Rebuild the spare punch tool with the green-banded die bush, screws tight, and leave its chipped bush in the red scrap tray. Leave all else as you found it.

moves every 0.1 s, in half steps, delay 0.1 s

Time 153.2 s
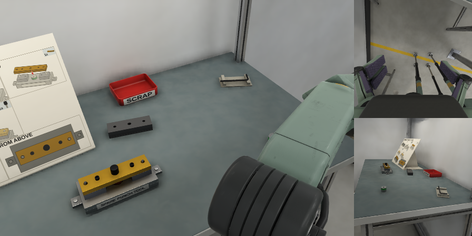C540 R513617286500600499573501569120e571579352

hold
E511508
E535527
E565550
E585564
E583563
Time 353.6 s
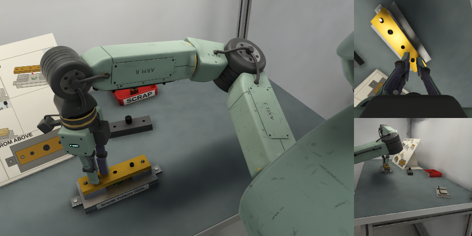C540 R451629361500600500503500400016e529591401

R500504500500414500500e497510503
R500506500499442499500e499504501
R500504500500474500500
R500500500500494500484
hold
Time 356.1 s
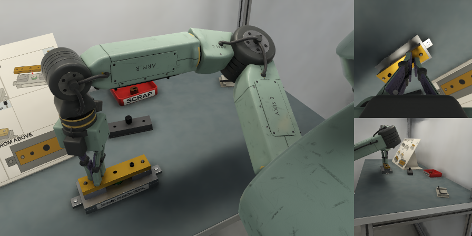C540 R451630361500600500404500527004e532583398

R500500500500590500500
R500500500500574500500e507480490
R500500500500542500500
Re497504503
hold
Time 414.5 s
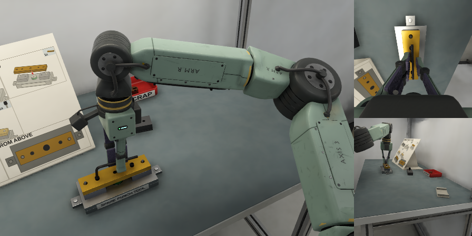C540 R463627367492599492542496409014e556588372

R500500500504502501500
R500500500511502505500
R499500499520502511500
R499498499529504516500e531486494
R499498499534504519500e530504501
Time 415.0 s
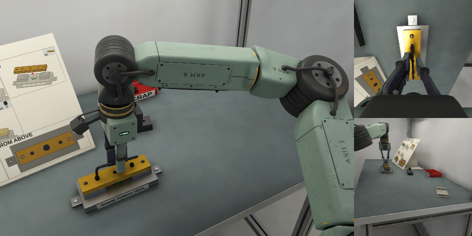C540 R463627366486599504541509409014e559586372

R500498497534504519500e523510502
R498498496533504518500e518506501
R498498496533504518500e510514504
R498498496534506516500e506508503
R497498497533506515500
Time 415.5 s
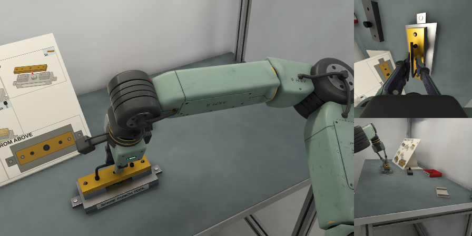C540 R463627365471589536532544416014e565588372

R498498496533504515500
R500500494533504515500e496496499
R500500494533504515500e485514507
R497500494533504515500
R497500494531504516500
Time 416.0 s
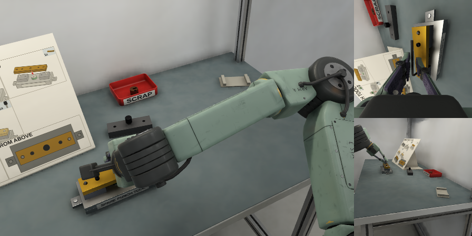C540 R462626364462568562520572434014e564587372

R498500493530504515500
R500500494521504509500
R500500497513502507500
hold
R500500500503500500486
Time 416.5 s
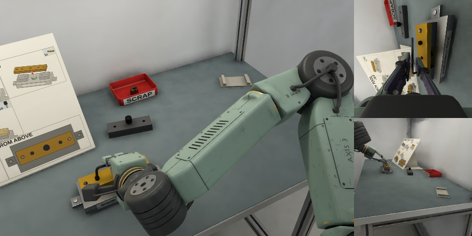C540 R462626363458550576511586449014e559583370

hold
hold
hold
hold
hold
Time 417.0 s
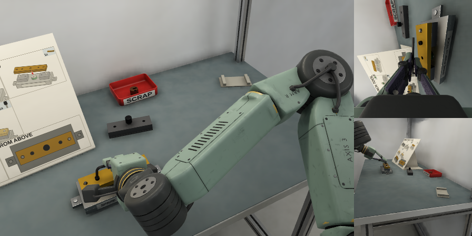C540 R462626363458550576511586450005e559583370

hold
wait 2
R499500499501500496500
R497496500504500490500
R496492499505500489500
R497486497505500489500e480494495
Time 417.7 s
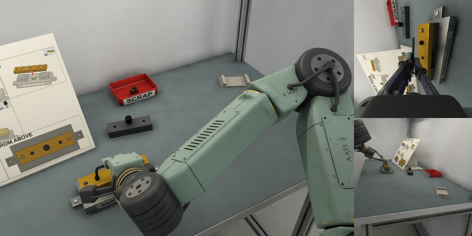C540 R462626363460550577515586451004e557581370

R497482497505500489500e480502500
R502480504498504490500e492502500
R506480511491506492500
R516484521483510492500
R525490529474514489500
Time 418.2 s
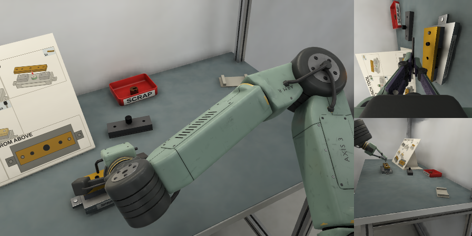C540 R462621364468555577522583449004e555581369

R530496535469518487500
R532500536466520489500
R531500538464520491500
R532498539463520490500
R531498538464518491500
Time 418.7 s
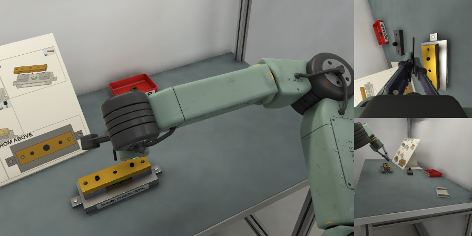C540 R471620374486580559518561422004e561584371

R532500536463520492500
R532500536463520495500e517508502
R531498538465518497500e517504500
R531496538463520498500e520490494
R531498538465520499500e515492495
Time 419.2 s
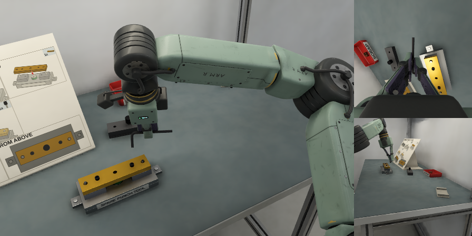C540 R479620384499596528505528404004e566588372

R531498538466524501500e513504501
R532500539470530502500e510514504
R534498543477546503500
R535498544487560502500
R536498546496572502500
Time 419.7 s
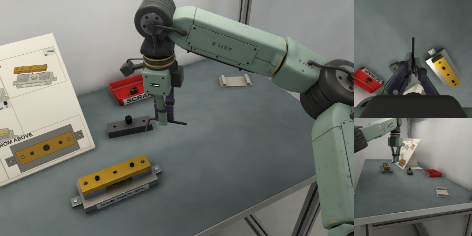C540 R488619395500600501472501404004e569589372

R536500549501580501500
R536500549501582501500
R536500549500582500500
R536500549500582500500
R538500550503584500500
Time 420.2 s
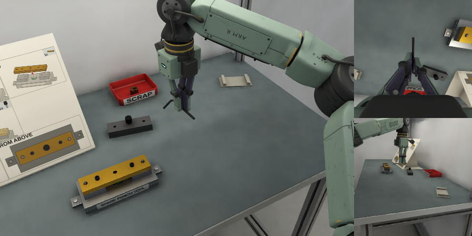C540 R498619408500600499413500450004e575586370

R538500547503582500500
R538498547501582501500
R536498549500584500500
R536500549500582500500e499506504
R538500550501584499500e499508504
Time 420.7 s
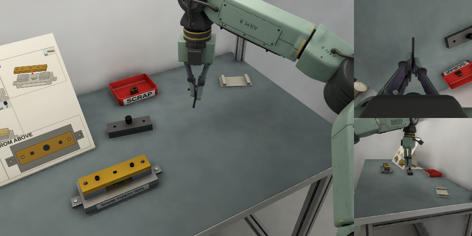C540 R509619421500600500404500527004e577583368

R538502550503582500500
R538502550506578503500
R541504556509572505500
R547510564514560511500
R551516571523550514500
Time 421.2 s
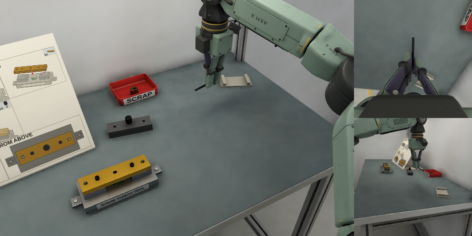C540 R521620437497600506449493586004e580584367

R554520574529542514500
R554522574533536512500
R555522575534534511500
R555520575536534509500
R550518567533530506500
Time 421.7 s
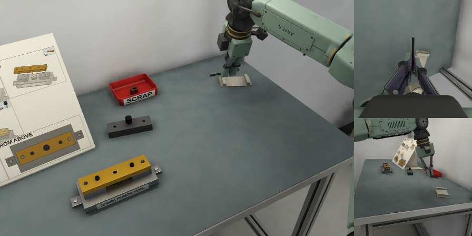C540 R536626458494593536485464592004e592587364

R541516556528524502500
R526510536518516501500
R512504520511508500500
hold
R501500501
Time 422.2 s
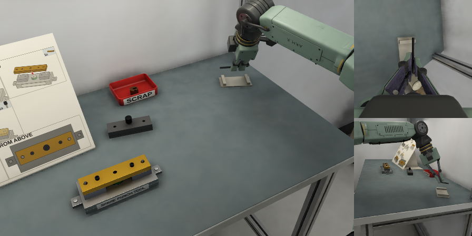C540 R543628466499587550498450587004e596588363

R500500500500500500500
hold
R499500499
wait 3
R500506500
R501516499503498503500
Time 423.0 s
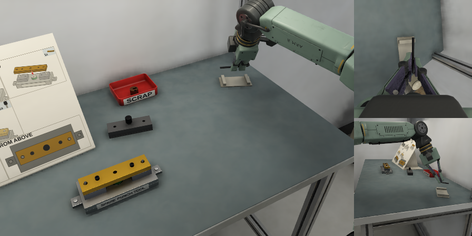C540 R543629466499587550498450586004e596588363

R504532498504496507500
R506544497504496507500
R506544497504496504500
R500534497504496504500
R501524499
